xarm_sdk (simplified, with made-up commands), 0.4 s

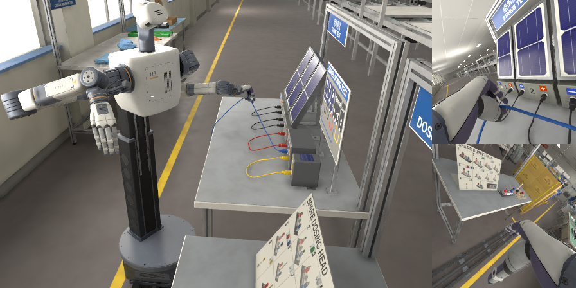R 364 -422 325, 0 0 -100, 91 -42 0, 96, tips 15 -12 123, 21 106 124, 4 106 125, -13 107 122, -28 104 102. L 199 619 160, 31 49 -82, 2 -86 -51, 0, tips 15 -39 124, 16 -56 125, 6 -43 74, -10 -40 66, -21 -39 59. Base. Camera 1333 -987 863, -59 67 -45, 75 66 0
right.set_servo_cartesian([363.9, -422.0, 325.0, -179.9, -0.1, 65.1])
right.set_gripper_position(850)
right.move_thumb(14.9, -12.0, 123.1)
right.move_index(21.1, 105.7, 124.2)
right.move_middle(4.0, 106.3, 125.3)
right.move_ring(-12.5, 106.7, 121.6)
right.move_little(-28.1, 104.4, 102.2)
left.set_servo_cartesian([199.3, 618.6, 160.1, -148.0, -15.9, -8.5])
left.set_gripper_position(0)
left.move_thumb(14.9, -38.6, 124.0)
left.move_index(16.2, -55.9, 125.3)
left.move_middle(6.4, -43.2, 73.9)
left.move_ring(-9.7, -40.1, 66.3)
left.move_little(-21.2, -39.3, 59.5)
base.move(0.0, 0.0, 0.0)

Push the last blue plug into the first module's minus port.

right.set_servo_cartesian([363.3, -422.1, 325.3, -179.9, -0.1, 65.1])
left.set_servo_cartesian([198.6, 618.9, 159.8, -148.2, -16.1, -8.5])
left.set_gripper_position(2)
left.move_thumb(14.2, -39.5, 123.6)
left.move_index(16.1, -56.4, 125.7)
left.move_middle(6.4, -43.7, 73.7)
left.move_ring(-9.8, -40.2, 66.0)
left.move_little(-20.7, -39.4, 58.8)
